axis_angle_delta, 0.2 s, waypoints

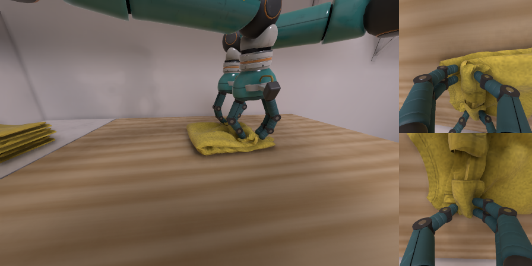R 586 -270 40, -1 0 -100, 11 99 0, 26, tips 0 -23 146, 12 20 147, -12 21 147. L 443 -253 40, 9 -18 -98, 33 93 -14, 28, tips 0 24 145, 12 -21 147, -12 -21 147. Base. Head -18 20. Camera 182 -29 154, 89 -29 -34, -31 -95 0

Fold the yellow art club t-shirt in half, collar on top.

right position: 0.0 -0.6 0.6; gripper: 4.0; thumb: 0.0 -0.9 0.0; index: 0.0 0.9 0.0; middle: 0.0 0.9 0.0
left position: 0.0 -0.6 0.4; gripper: 5.0; thumb: 0.0 1.5 0.0; index: 0.0 -0.9 0.0; middle: 0.0 -0.9 0.0
base: 0.0 0.0 0.0
head: -0.1 0.2
